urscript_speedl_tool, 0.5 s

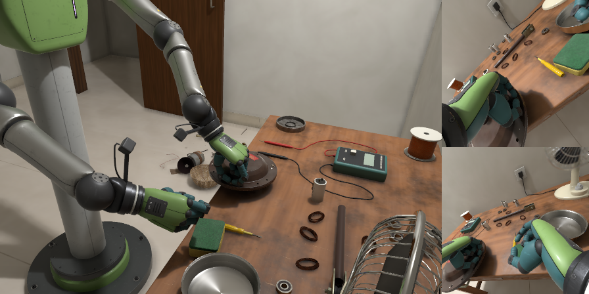R -42 497 618, 53 51 68, 80 -3 -60, 5, tips 18 33 107, 18 61 108, 6 44 74, -10 40 66, -22 39 59. L 40 554 766, 8 100 -4, -86 9 50, 0, tips 18 -35 106, 19 -54 108, 6 -43 66, -9 -40 59, -21 -40 54. Camera 1318, 1 50 87, 100 -1 0

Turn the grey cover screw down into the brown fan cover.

speedl(in_tool([0.000, 0.000, 0.000, 0.00, 0.00, 0.00]), a=5) # right
rq_move(242) # right
set_thumb([0.000, 0.000, 0.000]) # right
set_index([0.000, 0.000, 0.000]) # right
set_middle([0.000, 0.000, 0.000]) # right
set_ring([0.000, 0.000, 0.000]) # right
set_little([0.000, 0.000, 0.000]) # right
speedl(in_tool([0.001, 0.000, 0.000, 0.00, 0.05, 0.57]), a=5) # left
rq_move(255) # left
set_thumb([0.000, 0.013, 0.005]) # left
set_index([-0.003, -0.015, 0.007]) # left
set_middle([0.000, 0.000, 0.002]) # left
set_ring([0.000, 0.000, 0.002]) # left
set_little([-0.002, -0.001, 0.000]) # left
